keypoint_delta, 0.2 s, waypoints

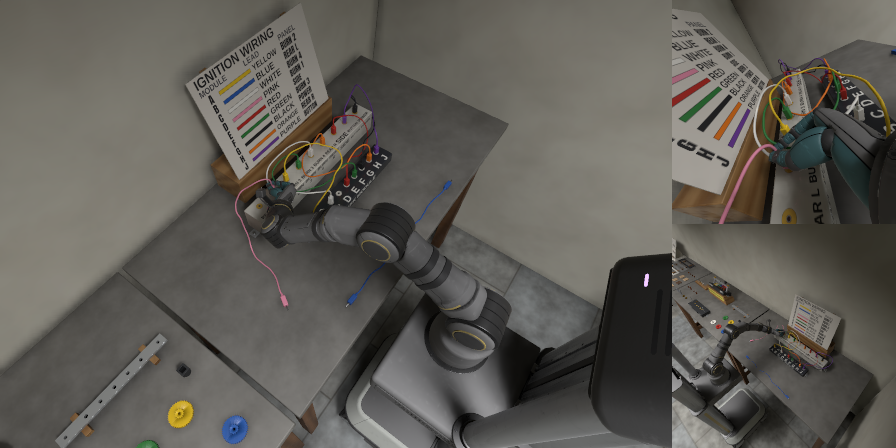R -169 894 678, -63 38 67, 77 18 62, 0, tips 13 31 105, 14 45 106, 5 37 61. Base. Camera 1873, 1 85 52, 100 -1 0

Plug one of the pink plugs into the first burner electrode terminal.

R500500500497500497503501503t501516494i503483493m500500496 B500500500
